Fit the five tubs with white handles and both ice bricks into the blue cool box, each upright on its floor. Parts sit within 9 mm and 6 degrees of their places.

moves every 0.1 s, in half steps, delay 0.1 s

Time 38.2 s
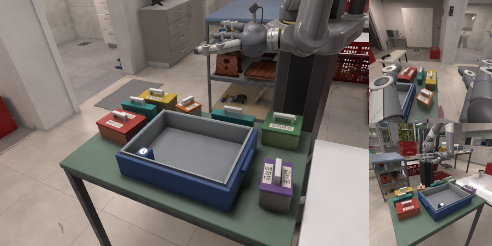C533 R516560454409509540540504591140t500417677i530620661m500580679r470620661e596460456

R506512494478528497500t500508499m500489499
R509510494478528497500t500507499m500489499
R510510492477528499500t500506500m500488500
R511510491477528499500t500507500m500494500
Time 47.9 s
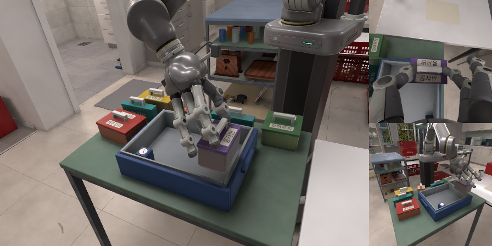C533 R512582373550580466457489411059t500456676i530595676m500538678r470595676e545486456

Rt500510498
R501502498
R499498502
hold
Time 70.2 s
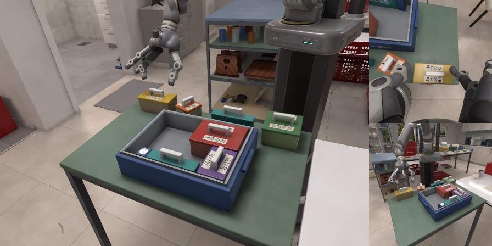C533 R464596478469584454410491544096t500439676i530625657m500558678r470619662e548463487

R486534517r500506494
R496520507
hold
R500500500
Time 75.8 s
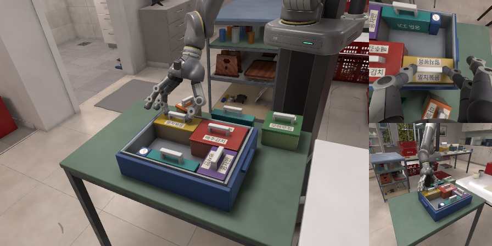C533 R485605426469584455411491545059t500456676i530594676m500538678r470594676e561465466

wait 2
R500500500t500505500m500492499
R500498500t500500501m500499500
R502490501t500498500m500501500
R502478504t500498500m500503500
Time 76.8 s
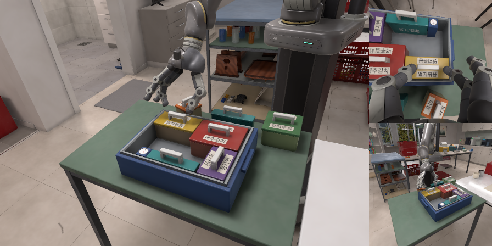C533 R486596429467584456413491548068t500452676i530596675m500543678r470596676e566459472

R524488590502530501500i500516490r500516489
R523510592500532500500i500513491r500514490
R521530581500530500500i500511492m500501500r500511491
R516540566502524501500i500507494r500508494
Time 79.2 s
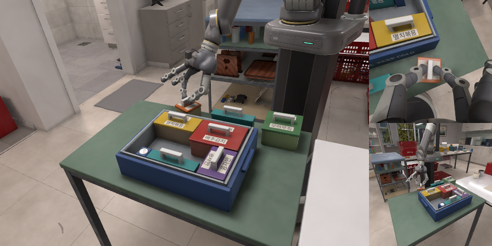C533 R493609459453583471435490575010t500481675i530623658m500514677r470622659e568464463

R501504503t500517493i500492506m500475488r500492506
R501502503t500517492i500492506m500474487r500492506
R502500501t500518492i500492505m500473487r500492505
R500490500i500492505r500492505
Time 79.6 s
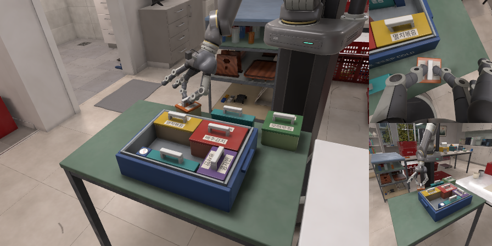C533 R493609459453583470435490575008t500482675i530613666m500514676r470613666e568464462

R500476500i500492505r500492505
R499452497i500492505r500492505
R502432494500498500500i500492505r500492504
R502416487i500493503r500493503
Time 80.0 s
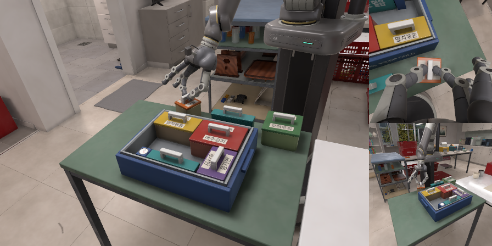C533 R493604458453583471435490575008t500483675i530604672m500514677r470603672e571459467

R502410479500496500500
R501428477i500497501r500496502
R501452477500496500500i500498501
R499466476500496500500e509486544
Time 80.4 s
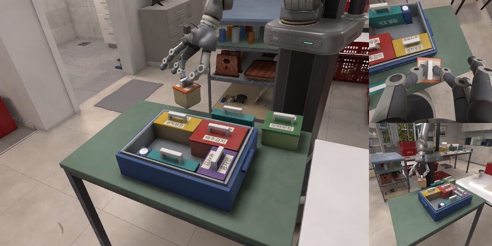C533 R494586455454583470433490574008t500483675i530597675m500513677r470596675e581448487

R500466478500496500500
R503464478498496499500
R503464466498494499500
R503466456500492500500e525498488
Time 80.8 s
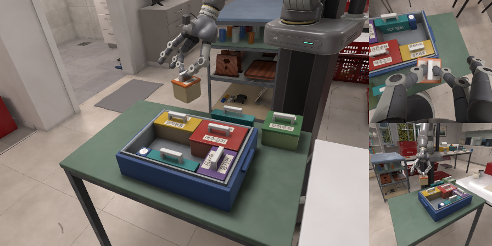C533 R494579449455583468431490571008t500483675i530595676m500513677r470594676e584445495

R503466452500492500500e527500482
R506464437500490500500e520500484
R506464422500488500500
R506474408500486500500
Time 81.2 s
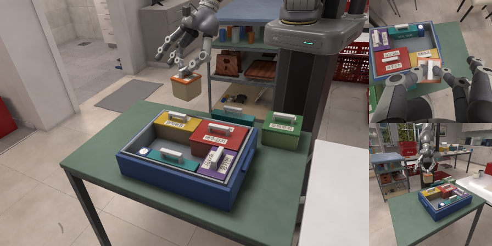C533 R495571438457583465426490567008t500483675i530595676m500513677r470594677e588445492

R506486401500484500500
R507498399500482500500
R508504402499484502500
R508510402499484502500
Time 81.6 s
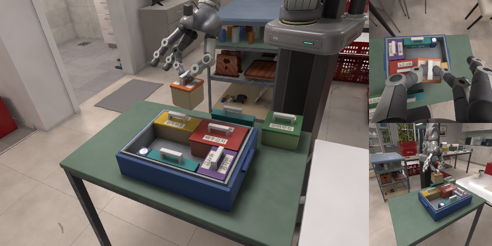C533 R496568416462584461419490557008t500483675i530595676m500513677r470594677e588448482

R508514402498484499500
R504524414498486499500
R506532430497488501500
R505534453497492501500
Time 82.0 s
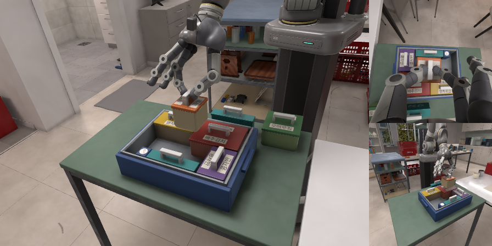C533 R497572395467584457412490547008t500483675i530595676m500513677r470594677e585454469

R500530478499496502500
R499518494
hold
R502498501
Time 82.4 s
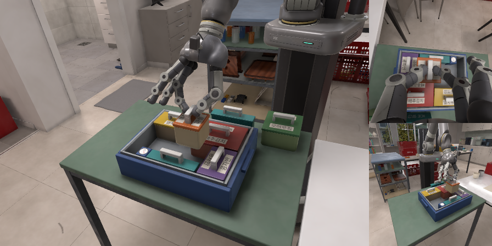C533 R498579388468583455411489544008t500483675i530595676m500513677r470594677e581458464

hold
hold
R499502502
R502508501
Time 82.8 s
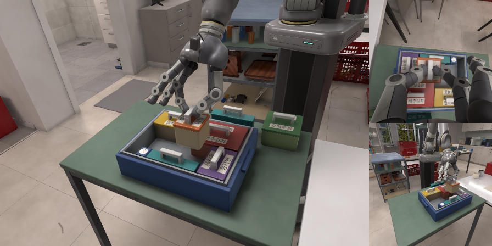C533 R498579388468583455411490544008t500483675i530595676m500513677r470594677e580457465

R503520499
R502530497
R501538498498502499500
R502544501
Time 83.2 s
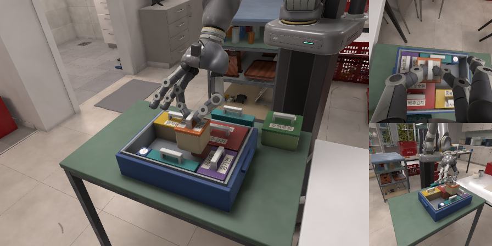C533 R498583387468583455411490544008t500483675i530595676m500513677r470594677e577459464

R501548503500500500500
R500550500
R500544500e448520509
R499530502e458516513
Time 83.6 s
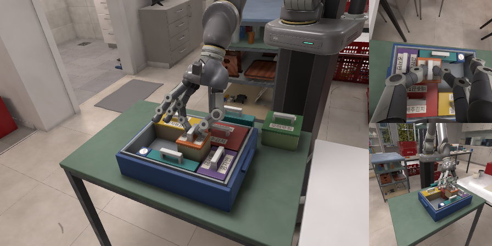C533 R499595387468583455411490544008t500483675i530595676m500513677r470594677e567463464

R503524502e450514525
R502522501e436516539
R499522502e435520541
R499520497e436522539
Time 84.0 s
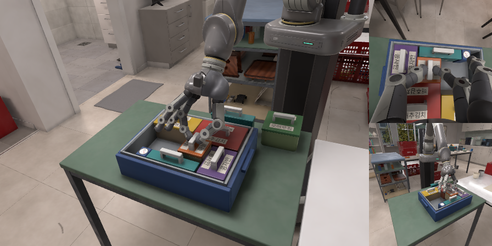C533 R499601388468584456411490544008t500483675i530595676m500514677r470594677e557466469

R498514499e457518525
R501508498e477512513
R503504499e488506507
Re496502502
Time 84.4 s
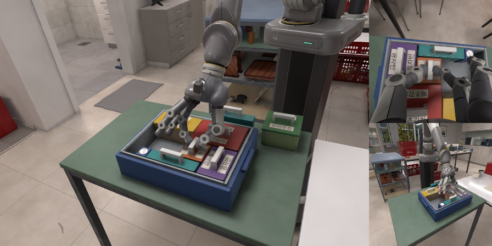C533 R498605387468583455411490545008t500483675i530595676m500514677r470594677e547470475

hold
hold
Rt500511495m500482492
R502500501t500503499m500496499
R502492501t500499500m500501500
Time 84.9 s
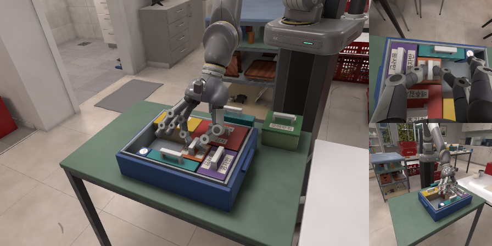C533 R499605387468583455411490544008t500483675i530595676m500514677r470594677e546470475

R503480502500502500500t500498500m500502500
R508462510500510500500t500497500m500503500
R513452520500518500500t500494500i500504498m500505500r500504498
R522454529500526500500t500485501i500516491m500515501r500516491
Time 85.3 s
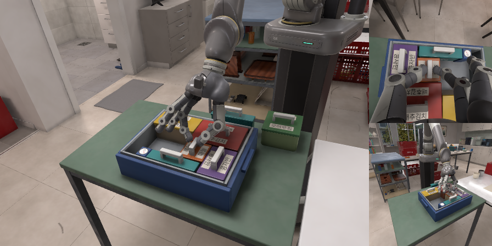C533 R499600388467583456412490547012t500481675i530595676m500516677r470594677e553466474

R525462535503532499500t500486501i500520489m500515501r500517491
R526468537503534499500i500519488r500516490
R529474536502536501500t500494500i500515489m500506500r500515490
R529480536502536501500i500506495r500513490
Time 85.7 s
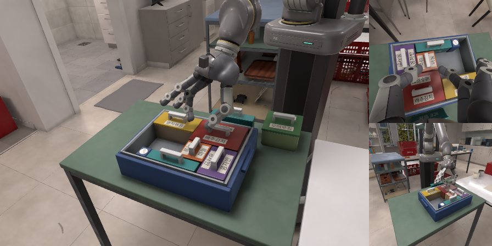C533 R504591396458584464425491566040t500467676i530615665m500531678r470610668e565458476

R529484536500534500500r500510492
R526486537501534498500i500505496
R526488537503534499500r500505496
R526492537503536499500i500505496
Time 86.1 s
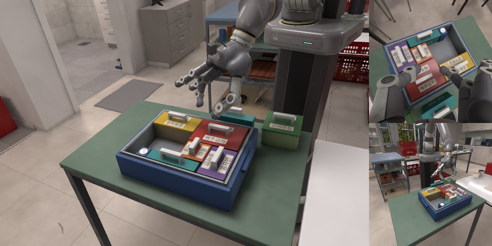C533 R510587404450583476445491583045t500465676i530619662m500533678r470621660e573454477

R527494535502536501500i500503497r500503497
R527498535502534501500
R525498535503534499500i500502498
R525500535501536498500i500504496
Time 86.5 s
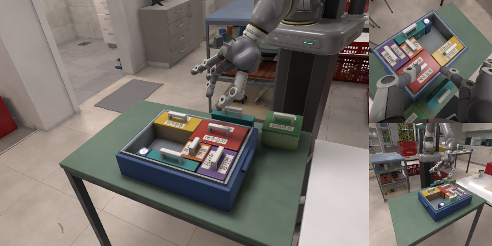C533 R516585412446583491469490595045t500464676i530622659m500533678r470625657e578452477

R526502534500536500500i500504496
R526506534502534501500
R523508534503534499500
R523512534503534499500i500503497
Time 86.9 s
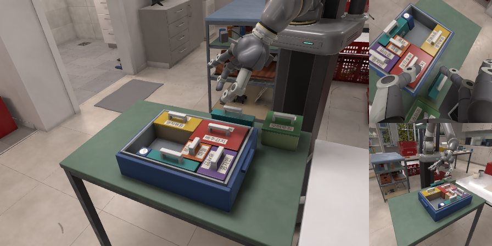C533 R522586420445584506496490599045t500464676i530622659m500533678r470625657e581452476

R523516534502534501500
R525524535500534500500i500503497
R524534533501534498500
R522544532501532498500
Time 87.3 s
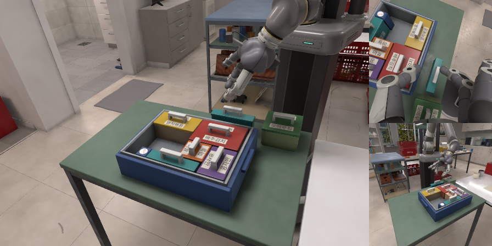C533 R527589429449583520522490597045t500464676i530621660m500533678r470625657e582453472

R518548527501528498500i500503497
R513546520500520500500
R508538513500512500500
R506520506i500503497
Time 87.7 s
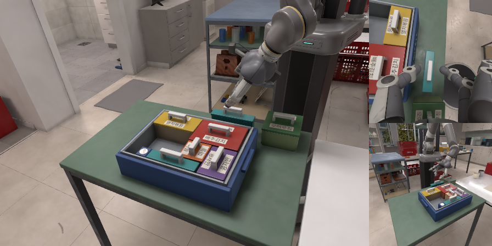C533 R531599435455584531542490590045t500464676i530620661m500533678r470625657e579458464

hold
R499500502i500503497
Ri500503497
R500504500t500504500i500506495m500496500
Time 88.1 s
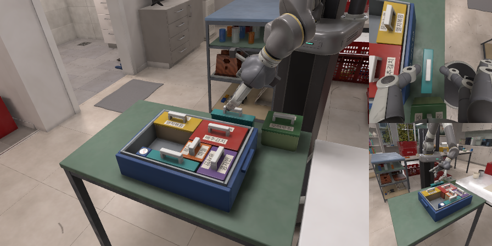C533 R532602436455584532544490589045t500464676i530619662m500533678r470625657e579460462

R502516501t500512500m500488500
R502532501502500501500m500488500
R500532500t500512500m500488500
R499524502t500512500m500488500
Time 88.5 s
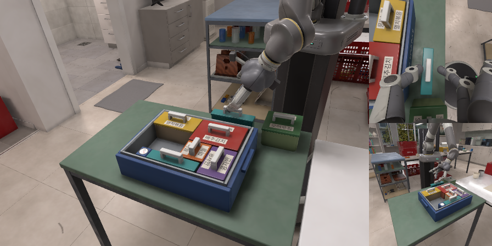C533 R532606436455583532544489589029t500472676i530623658m500525678r470625657e578462459

R499514502t500503499m500495498r500499501
R500508500t500509497i500497502m500487495r500494505
Rt500513494i500494505m500479490r500493506
R500502500t500517492i500492506m500475487r500492506
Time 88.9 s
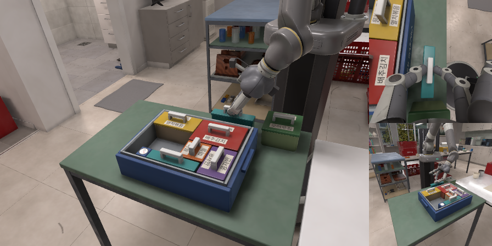C533 R532610436455583532544489589011t500480675i530623658m500515677r470623658e577464457

Rt500517492i500492506m500476488r500492506
R500496500t500519492i500492506m500475487r500492506
R500486500500498500500i500492505r500492505
R497474501i500492505r500492505
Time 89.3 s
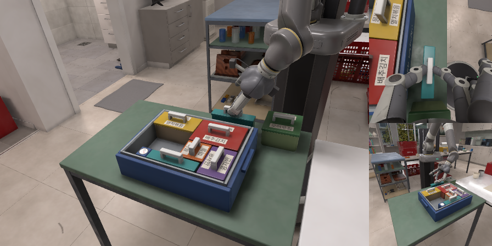C533 R532610436455583532544489589008t500482674i530614665m500513676r470614666e577464457

R492454497500494500500i500492505r500492505
R484434494500490500500i500492505r500492505
R477416492500486500500i500492505r500492505
R472406488500482500500i500491504r500492504
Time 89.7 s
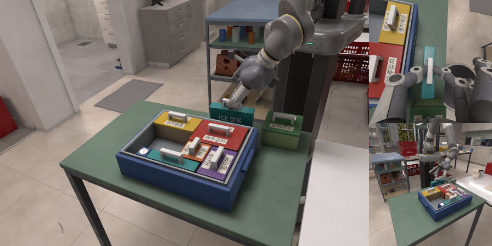C533 R530600435454583530540489591008t500482675i530605671m500513676r470604672e579459464

R466404487500478500500
R459410485500474500500
R452426482500470500500i500498501r500497501
R447442479500468500500
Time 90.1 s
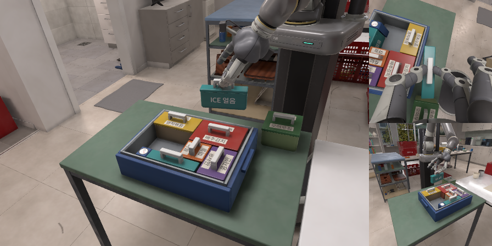C533 R522580432449584521523489597008t500482675i530596675m500513676r470596676e583450479

R444458480500466500500
R444470480499464502500
R446478481499464502500
R447484479499466502500
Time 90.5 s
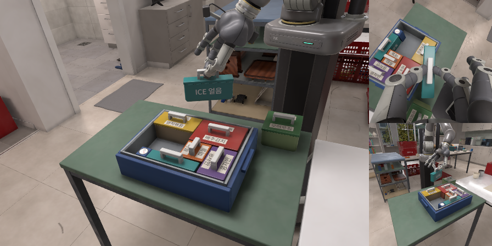C533 R510570427446584508497489599008t500482675i530595676m500513676r470594676e584447487

R447490479500466500500
R445494478500464500500
R444496480497464501500
R444498480497466501500
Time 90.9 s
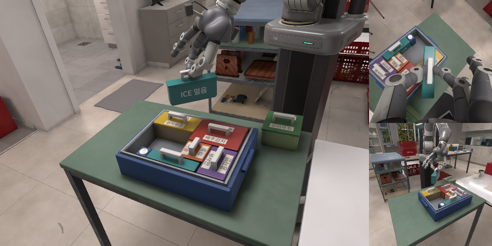C533 R498568422446584493470488595008t500482675i530595676m500513676r470594676e580447489

R444500480499464502500
R445502478498464499500
R444504480498466499500
R442502479498466499500
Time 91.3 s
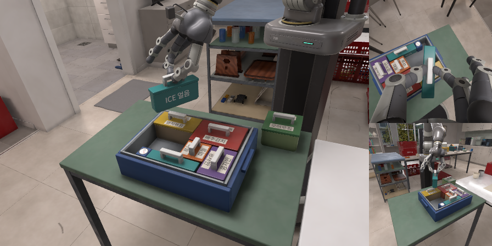C533 R485568417450584479446489583008t500482675i530595676m500513676r470594676e571450491

R445504478498464499500
R444506480497464501500
R442512479497464501500
R442518479498466499500e398564560
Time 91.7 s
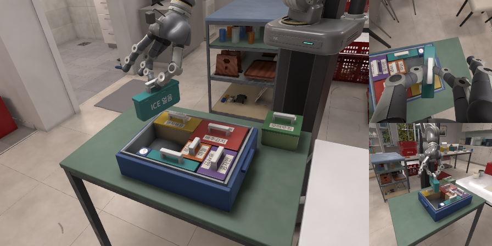C533 R472569412458584466426489566008t500482675i530595676m500513676r470594676e555456498

R450528481498470499500e399576562
R458534487497474501500e415574549
R475534491497484501500
R492528494497494501500
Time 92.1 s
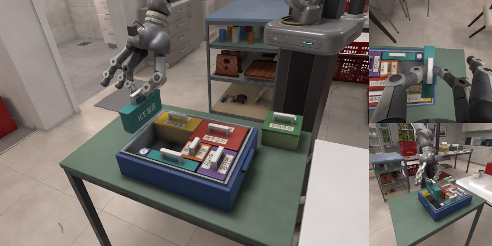C533 R461575408467584457412489546008t500482675i530595676m500513676r470594676e534471509

R501514496
R503504499500500500500
hold
hold
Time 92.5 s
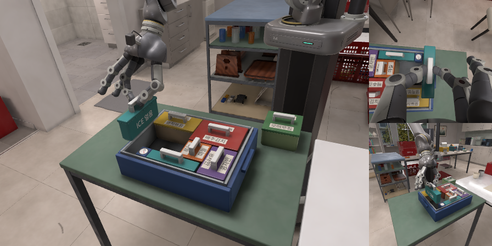C533 R460579407468584455411490544008t500482675i530595676m500513676r470594676e531475510

hold
hold
R501504498
R499512497
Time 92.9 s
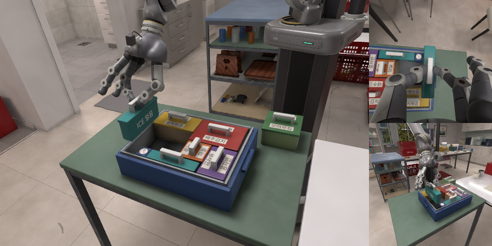C533 R460580407468584455411490544008t500482675i530595676m500513676r470594676e531475510

R499522497
R499530497
R501540498500502500500
R503544499
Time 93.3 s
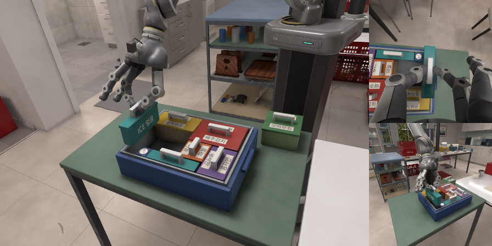C533 R460585406468584455411490544008t500482675i530595676m500513676r470594676e529477508

R502548501
R501550503
R499548502
R500542500
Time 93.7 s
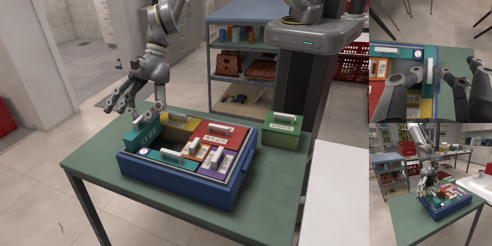C533 R460596406468584456411490545008t500482675i530595676m500513676r470594676e526481504

R502532501
R500522500
R500514500
R499508502
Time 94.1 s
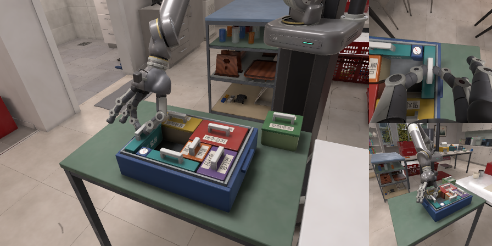C533 R460604406468584456411490545008t500482675i530595676m500513676r470594676e525484500

R501502503
hold
hold
Rm500475489
R500500500t500514494m500481492
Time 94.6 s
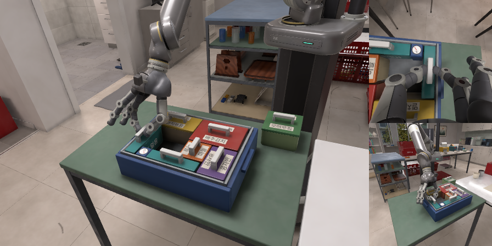C533 R460605406468584456411490545008t500482675i530595676m500513676r470594676e524484500

R500498500t500505498m500493497
R500496500t500499500m500500499
R502488501t500498500m500502500
R506478502500498500500t500497500m500502500e509486508
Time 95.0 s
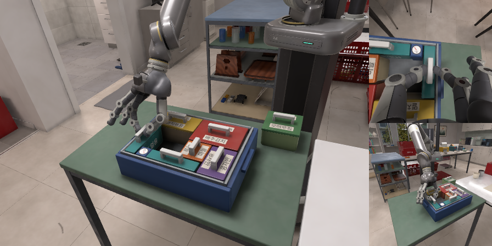C533 R459605406468584456411490545010t500481675i530595676m500514676r470594676e524484500

R521464504500490500500t500496500m500503500
R537456505500484500500t500487501i500514493m500514501r500514493
R557458511500476500500t500486501i500520489m500516501r500517491
R576466512500466500500i500522486r500517490
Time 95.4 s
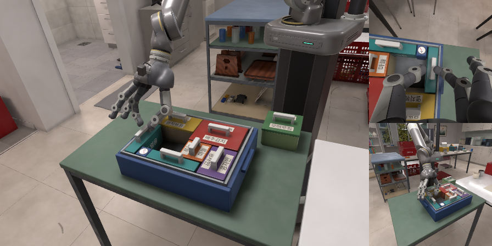C533 R464598407471584454408489539020t500476675i530597675m500519677r470597675e526481506

R580476513500464500500i500516489r500516489
R580484513501464498500t500497500i500511491m500503500r500514490
R583490512501462498500i500507494r500511492e491522568
R583494512499462497500t500499500e490526563
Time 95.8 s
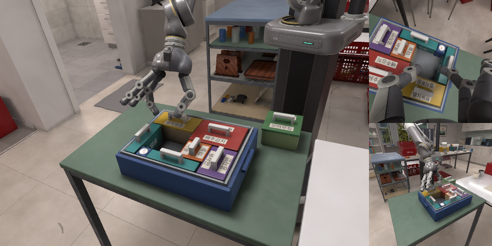C533 R482592409483584448402488514044t500465676i530622660m500532678r470619662e527480521

R583496512499464497500i500505496r500502498
R583498512501464498500
R583496512501462498500r500502498
R582496511499462497500i500501498r500503497
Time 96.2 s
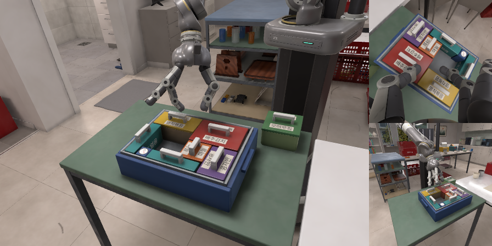C533 R500590412498584446402488486045t500465676i530623658m500533678r470622659e526484533

R582498511499464497500
R584498510501464498500
R584500510501464498500e490528515
R583504509501464498500i500500501e489528509
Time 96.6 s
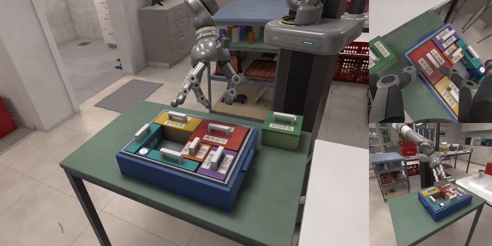C533 R519589415513584448409489460045t500465676i530624657m500533678r470622659e523491541

R583506509501464498500e486530507
R583506509501464498500i500500501e484528502
R583510509501462498500e483526493
R583512509501464498500
